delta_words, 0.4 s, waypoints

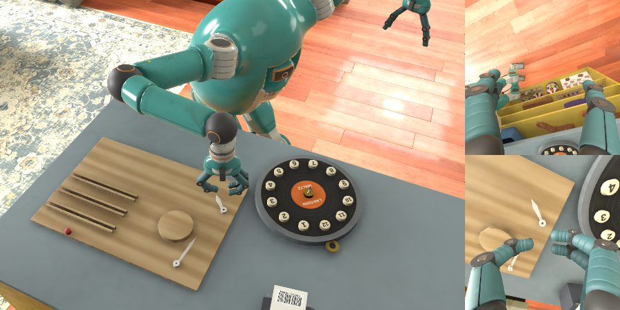R -25 884 645, 0 100 0, 100 0 2, 24, tips 0 -21 129, 12 19 130, -12 19 130. L 599 801 1256, 0 100 0, 68 0 -74, 126, tips 0 75 145, 12 -74 147, -12 -74 146. Base. Camera 986, 0 75 66, 100 0 0

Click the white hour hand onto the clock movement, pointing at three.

R left 2 down 92 near 3 cw 1 open 1t500500501i500501500m500501500 L right 0i500501500m500500500 B500500500
